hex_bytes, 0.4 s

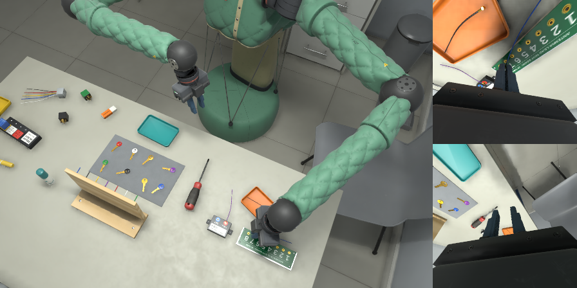R -53 933 637, 18 97 -19, 73 0 68, 24. L 134 1069 248, -26 97 -1, 4 0 -100, 3. Camera 1108, 1 88 47, 100 -1 0

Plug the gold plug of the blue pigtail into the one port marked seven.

800800800800800800C7180B7FB818800800800FFF
